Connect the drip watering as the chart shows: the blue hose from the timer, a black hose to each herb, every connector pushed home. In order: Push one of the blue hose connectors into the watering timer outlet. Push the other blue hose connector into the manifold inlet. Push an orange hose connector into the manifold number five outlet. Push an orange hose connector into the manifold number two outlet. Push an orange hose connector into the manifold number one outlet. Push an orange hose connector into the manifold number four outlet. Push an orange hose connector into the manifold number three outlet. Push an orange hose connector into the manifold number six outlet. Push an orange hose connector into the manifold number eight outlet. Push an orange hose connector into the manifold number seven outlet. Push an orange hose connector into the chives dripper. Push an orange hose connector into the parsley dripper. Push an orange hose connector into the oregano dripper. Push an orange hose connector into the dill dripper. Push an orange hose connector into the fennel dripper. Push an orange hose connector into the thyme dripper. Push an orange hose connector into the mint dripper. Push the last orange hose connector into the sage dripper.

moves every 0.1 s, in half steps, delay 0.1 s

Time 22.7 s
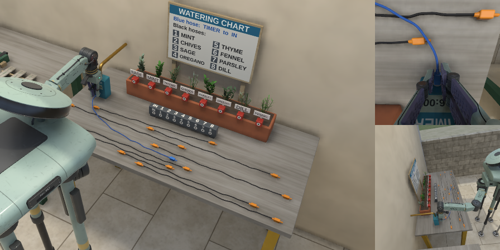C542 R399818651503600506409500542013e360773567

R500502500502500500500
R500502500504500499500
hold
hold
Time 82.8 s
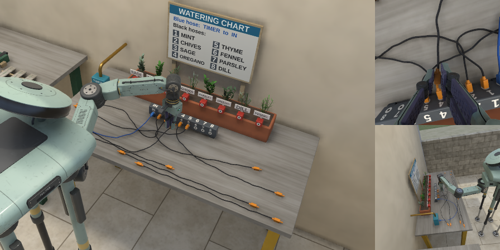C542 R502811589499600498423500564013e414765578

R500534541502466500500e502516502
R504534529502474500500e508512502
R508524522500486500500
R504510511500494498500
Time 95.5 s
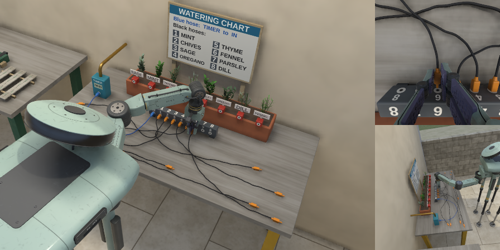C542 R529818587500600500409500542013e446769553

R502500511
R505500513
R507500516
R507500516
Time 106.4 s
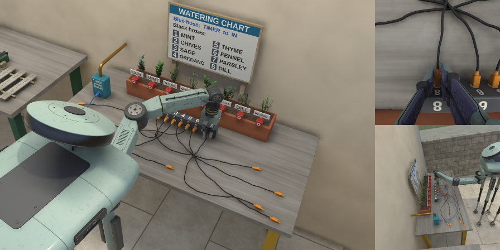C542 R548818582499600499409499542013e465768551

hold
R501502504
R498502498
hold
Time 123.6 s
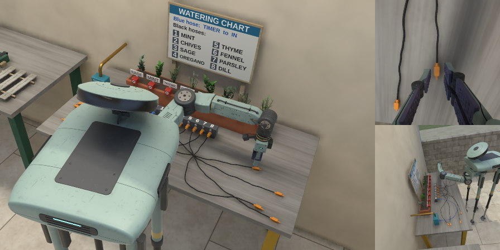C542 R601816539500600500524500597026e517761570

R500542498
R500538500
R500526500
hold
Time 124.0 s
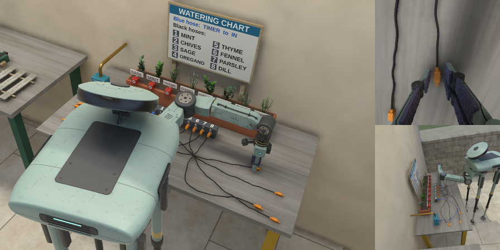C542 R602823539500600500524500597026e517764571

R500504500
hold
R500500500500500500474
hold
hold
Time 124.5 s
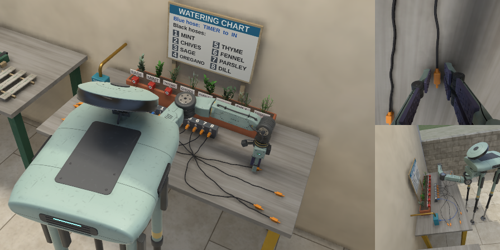C542 R601824539500600500524500597025e517765571

hold
hold
hold
hold
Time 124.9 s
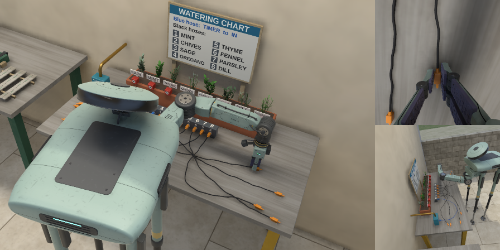C542 R601824539500600500524500597013e517765571

hold
R500484500500498500500e498486498
R500464500500494500500e497476495
R498434502500484500500e495464493
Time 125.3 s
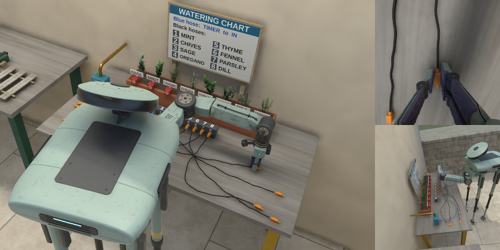C542 R601823539500600500524500597013e517764571

R493414505500476500500e489456492
R474408519500470500500e471452502
R450422537500470500500e450458516
R429452551500470500500e427468530
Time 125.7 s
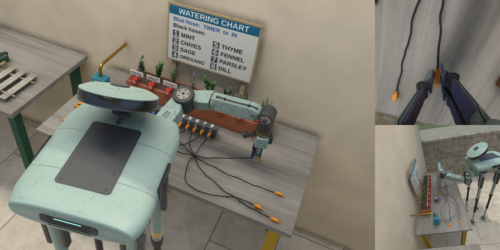C542 R599807540500600500508500600013e514756570

R416474561500468502500e411478537
R412490562500470502500e407490536
R412492564500470502500e404492532
R410492563500468502500e401490525
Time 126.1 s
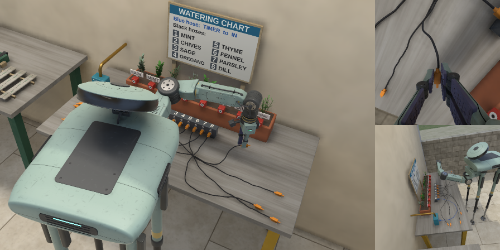C542 R583800552501600500486500599013e496751577

R412490564500470502500e405490518
R409492565500470502500e402492513
R410492563498470502500e405494507
R410492563500468502500e406496501
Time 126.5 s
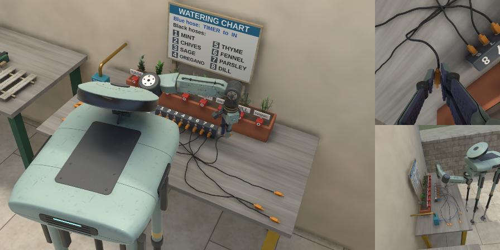C542 R564798566501600500465500594013e475749581

R412492564500468502500e409498496
R412492564500470502500e412498492
R412490562500470500500e415498487
R412492562500470500500e418500483
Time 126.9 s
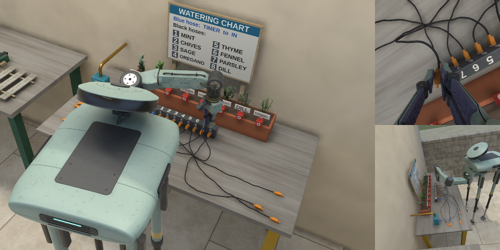C542 R545796579500600500444500583013e455748581

R410492563500468502500e422500480
R412490564500470502500e429500478
R412492564502470502500e433502476
R413492566502470500500e440502476
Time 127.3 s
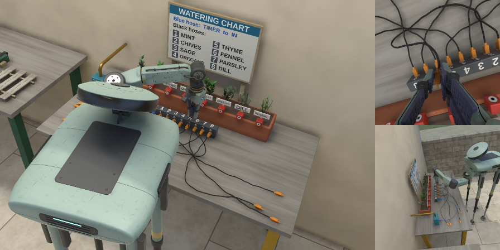C542 R526794592500600500427501568013e438748577

R421496568500470500500e451502480
R450508578500470502500e483506494
R486520581500472502500e516508511
R509522567502480502500
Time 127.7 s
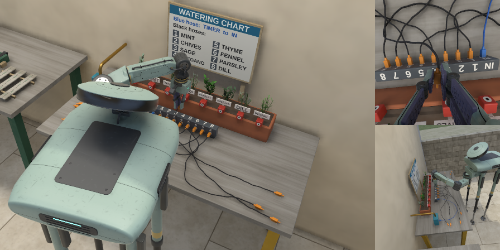C542 R511794607501600499414501550013e428750573

R514516544502488500500
R512508521
R507504507
hold
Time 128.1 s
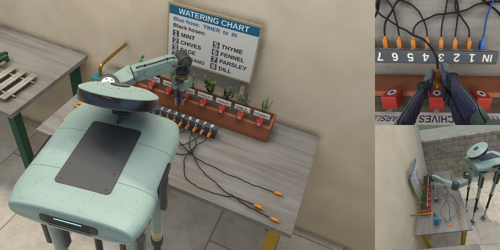C542 R512797617500600499409500541013e433751576

hold
hold
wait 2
R503500507500498500500
R505502513
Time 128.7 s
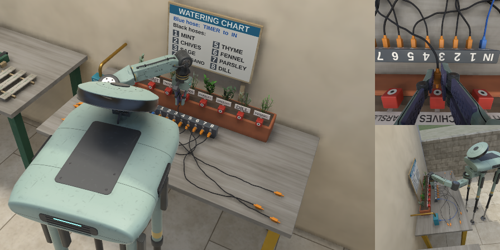C542 R513797617500600500409500541013e434751576

R507502518
R507500516502500500500
R507500516
R507500516
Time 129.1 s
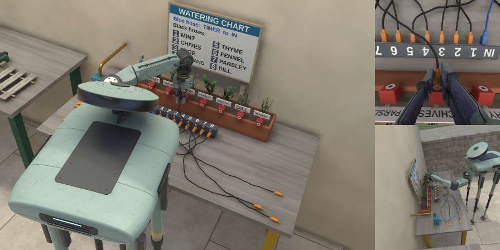C542 R514797621500600500409500540013e436752577

R509500518
R509500518
R509500516
hold
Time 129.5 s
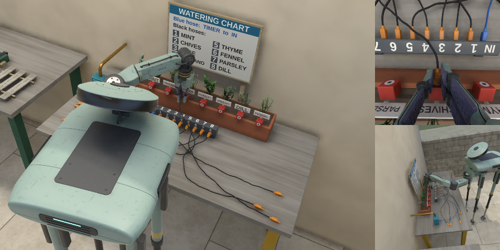C542 R515797623499600499409500540013e439753579

R501502504
R498502500
R498502498
hold
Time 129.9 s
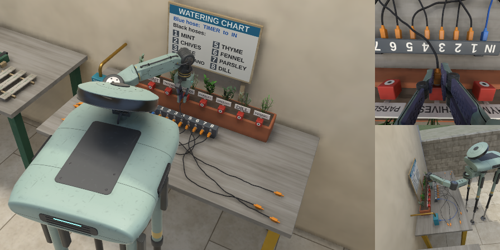C542 R515797623500600500409500540013e438753578

hold
hold
R500500500500500500515
R500500500500500500513
hold
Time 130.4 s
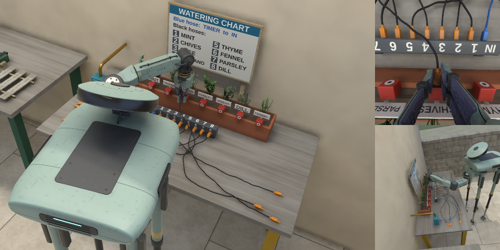C542 R515797623500600501408500540014e437753578

hold
R500498498
R499484496e501486494
R493470495500498500500e498478489
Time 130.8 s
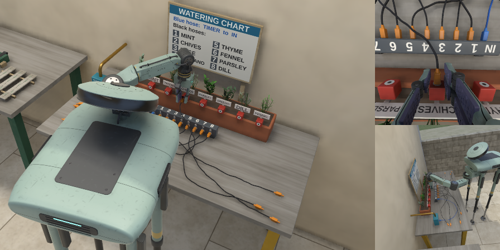C542 R515797622500600501408500540026e437753578

R468462485500486500500
R440468476498472500500
R412488470498464500500
R398508469500460500500e409492447
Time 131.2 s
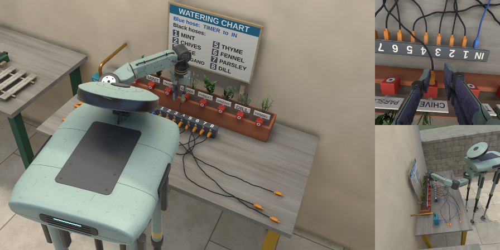C542 R509791619500600501405500531026e432748574

R392518468500460500500e406496438
R391518466498460500500e411500435
R395518467498462500500e419506435
R394520468498462500500e424506430
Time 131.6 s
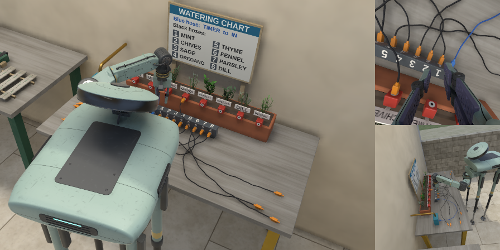C542 R487793613500600501400500503026e413748562

R394520468498462502500e431508427
R394520468498462502500e436508422
R394520468498462500500e441508419
R392520468498462500500
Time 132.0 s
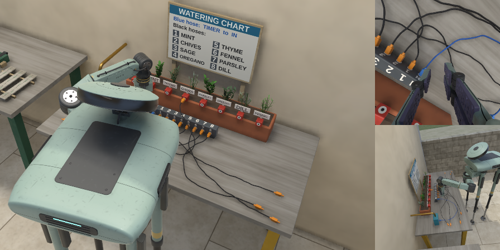C542 R464798606500600500403500475026e398749546

R393518466500462502500
R395520467500462502500e460510414
R393520466500460500500e466510414
R392520468498460500500e472510417
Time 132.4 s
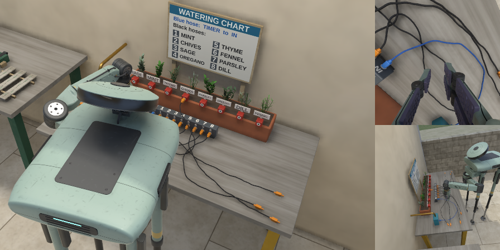C542 R439802598500600501416501446026e385752523

R392518468498462502500
R394518468500462502500
R394520468500462500500
R394520468500462500500e491510433
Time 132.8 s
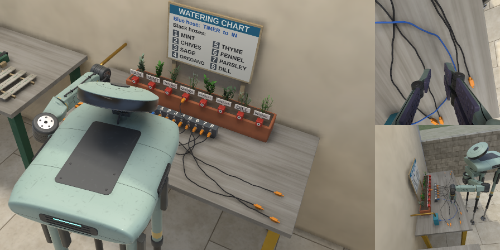C542 R419806592500600500432501427026e381755510

R396522469498462502500e494506440
R406524471500464502500e496510450
R436528481500474500500e497512467
R465528489500482500500
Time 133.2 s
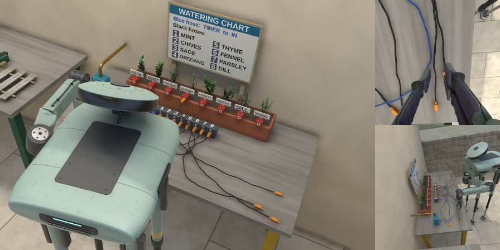C542 R398810586501600500454500411026e380758498

R487518495500492502500
hold
hold
hold
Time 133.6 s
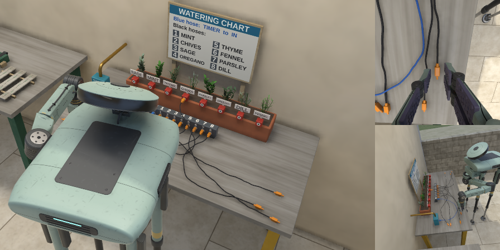C542 R393814584501600500461500408026e379759495

R502510502
R500522502
R500536502
R500542502500502502500
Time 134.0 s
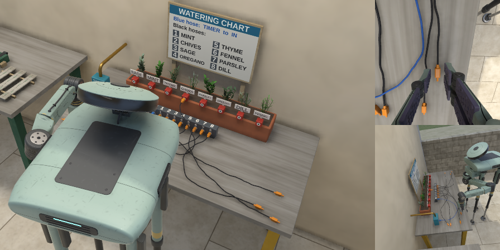C542 R393817584500600500461500408026e379760495

R500536500
R500524500
R500512500
hold
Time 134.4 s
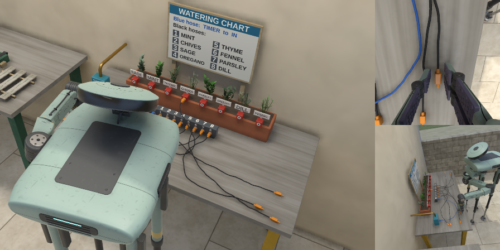C542 R393824585500600500460500408026e378764496

R500500500
R500500500500500500474
hold
hold
hold
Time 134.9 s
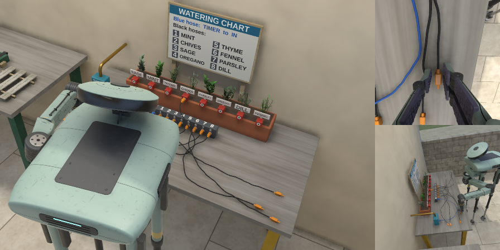C542 R393824585500600500460500408019e378764496

hold
hold
hold
hold
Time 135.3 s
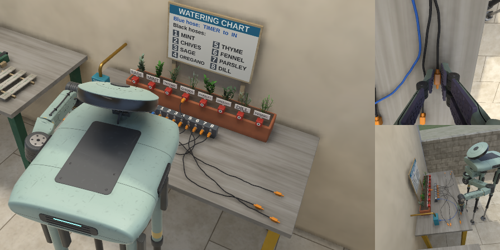C542 R393824585500600500460500408013e378764496

R500484500500502500500
R500466500500506500500e504480499
R502436500500514500500e508468500
R508414500500522500500e509464504
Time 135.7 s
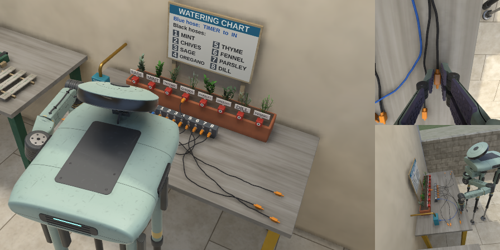C542 R393819585500600500457500410013e378763496

R532410502500528500500e510464512
R562422506500530500500e510466522
R588450508498532500500e510472533
R602476508498532500500e508480540
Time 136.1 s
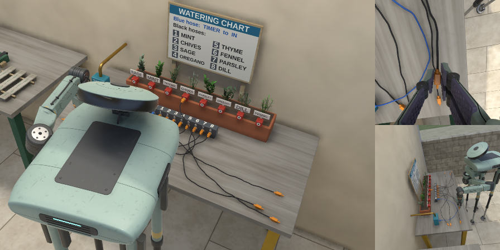C542 R402802585499600501440500420013e380755498

R606490509498530498500e505488544
R608494510500530498500e508490551
R608494510500530498500e511488557
R608494510500530498500e514486560
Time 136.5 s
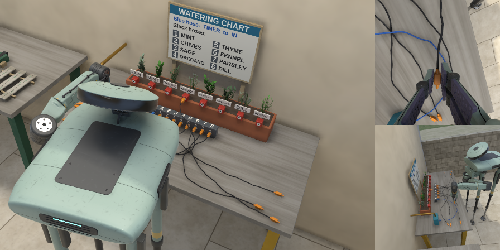C542 R425800587499600500424499435013e382751507

R610492510500530498500
R612492510500530498500
R608492510500530500500
R608492510500532500500e531502588
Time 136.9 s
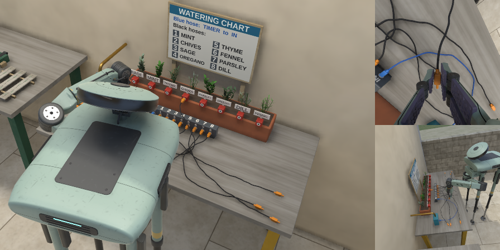C542 R448798589499600500411500453013e386748521

R608492510500532498500e536514595
R606494509498530498500
R608494510500530498500
R610492510500530498500
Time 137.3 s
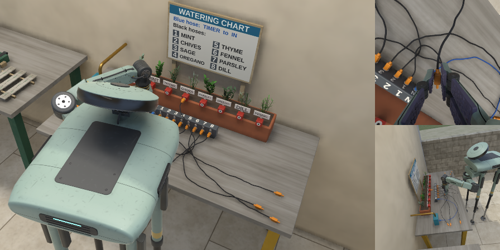C542 R470797591499600499403499475013e394749540

R608492510500530498500e569484575
R606492509500530498500
R608492510502530498500e576506577
R610492510500530498500e587526585
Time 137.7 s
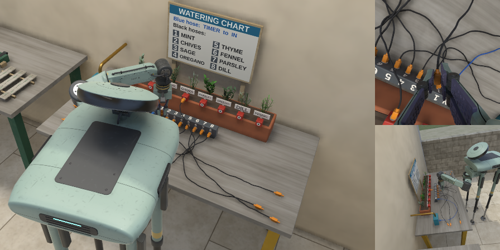C542 R496795593500600500400500500013e413747561

R608494510500530500500e589518573
R610494510500530500500e594502558
R608494512502530498500e596498548
R607496517502530498500e596502542
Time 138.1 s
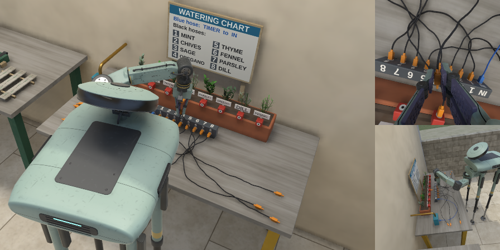C542 R517793595499600499402500519013e428749572

R588510538500530498500e585512535
R568520557500528498500e574520529
R540522555502518498500e545520519
R521516539502510498500e524514511
